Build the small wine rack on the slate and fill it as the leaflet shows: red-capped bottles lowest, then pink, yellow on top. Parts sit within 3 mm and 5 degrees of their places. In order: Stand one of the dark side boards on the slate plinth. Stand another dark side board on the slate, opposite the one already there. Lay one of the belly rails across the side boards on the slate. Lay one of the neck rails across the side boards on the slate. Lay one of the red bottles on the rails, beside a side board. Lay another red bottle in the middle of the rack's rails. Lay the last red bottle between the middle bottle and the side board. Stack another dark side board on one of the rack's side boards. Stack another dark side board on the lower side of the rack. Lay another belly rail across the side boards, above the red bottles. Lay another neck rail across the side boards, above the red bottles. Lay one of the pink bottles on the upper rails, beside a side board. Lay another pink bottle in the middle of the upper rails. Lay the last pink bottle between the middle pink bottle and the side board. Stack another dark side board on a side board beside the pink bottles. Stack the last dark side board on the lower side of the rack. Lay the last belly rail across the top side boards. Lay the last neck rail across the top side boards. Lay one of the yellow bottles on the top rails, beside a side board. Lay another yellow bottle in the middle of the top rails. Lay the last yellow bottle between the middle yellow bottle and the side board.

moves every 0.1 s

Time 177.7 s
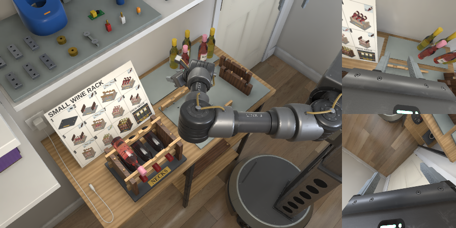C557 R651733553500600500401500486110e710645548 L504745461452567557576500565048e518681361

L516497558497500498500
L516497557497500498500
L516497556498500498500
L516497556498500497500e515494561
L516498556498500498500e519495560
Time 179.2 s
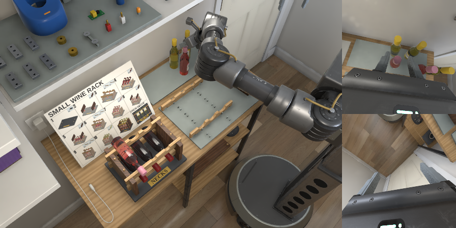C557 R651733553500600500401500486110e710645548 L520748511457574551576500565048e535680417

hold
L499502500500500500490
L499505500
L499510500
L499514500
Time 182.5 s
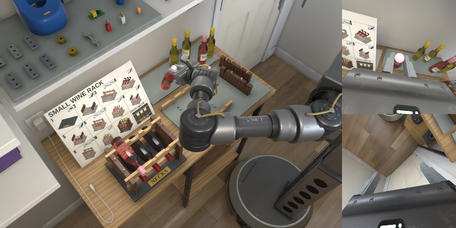C557 R651733553500600499401500486110e710645548 L502736457443547567576500565024e519684350

L484486443508500507500
L484487443508500508500
L484487444508500508500
L483487444508500508500
L482487444508500508500
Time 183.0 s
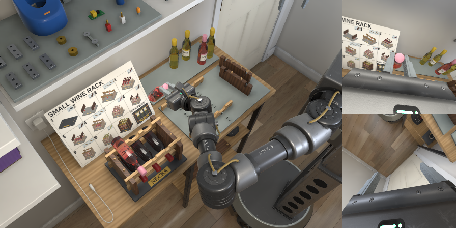C557 R651733553500600500401500486110e710645548 L493730429439530573576499564024e533692314

L483490446508500508500
L484492448508500507500
L483493452506499506500
L482494456504499504500
L479496459503499503500
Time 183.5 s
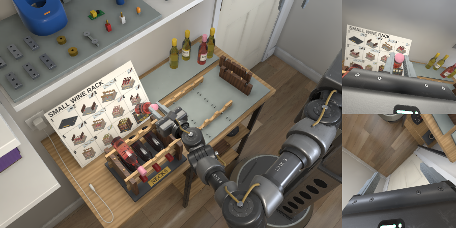C557 R651733553500600500401500486110e710645548 L483726403437516576577500564024e548692295

L478498459
L478504461
L481509466
L486514476
L491515485
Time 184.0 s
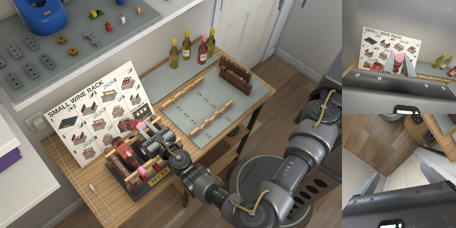C557 R651733553500600500401500486110e710645548 L473729386436514576576500565024e553690291

L496512493
L498508497
hold
L501500500
L501498500501500501500
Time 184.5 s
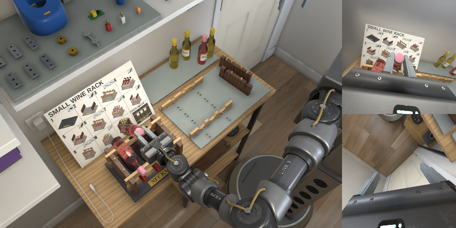C557 R651733553500600500401500486110e710645548 L472734384436514575576500565024e552691292

hold
hold
L502499499
L503500498
L506503495500500500500
L509506491499500499500
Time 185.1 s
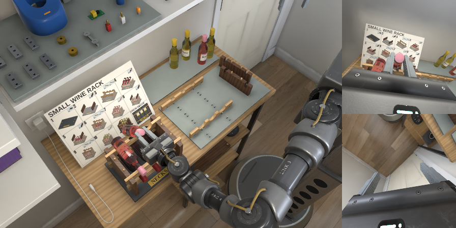C557 R651733553500600500401500486110e710645548 L472734383436515575576500565024e553691291

L513511486497500498500
L516516483495500496500
L519527479491500492500
L520531478490500490500
L519536479489500490500
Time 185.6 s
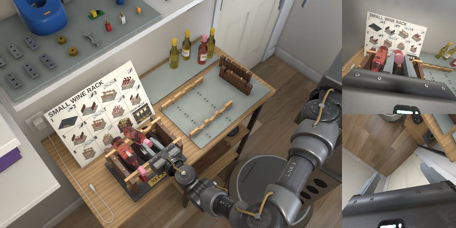C557 R652733553500600500401500486110e710645548 L480744375437526574576500565023e558688287

L516537482489500490500
L512536485489500490500
L509533489490500491500
L507526493492500493500
L504521496494500494500
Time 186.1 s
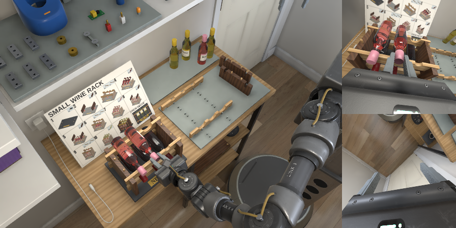C557 R651733553500600500401500486110e710645548 L485760368442545568576500565024e559687286

L503513497495500496500
L502507498497500497500
hold
hold
hold
L500501499498501499512
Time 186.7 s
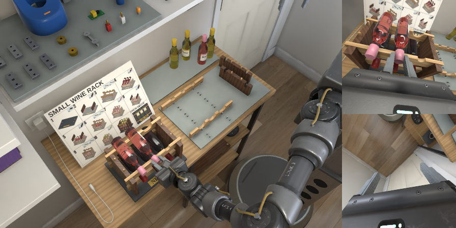C557 R651733553500600500401500486110e710645548 L486763367443549567576500565024e558688287

hold
L501501500499500499500
hold
hold
L499499500
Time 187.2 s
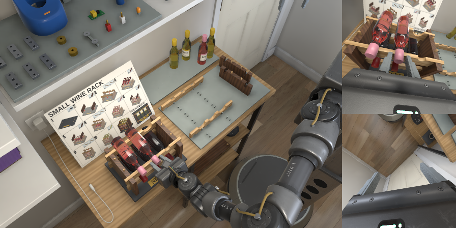C557 R651733553500600500401500486110e710645548 L486764367444550566576500565036e558688287

hold
hold
hold
L500497500500500500512
L501494500
L501486501
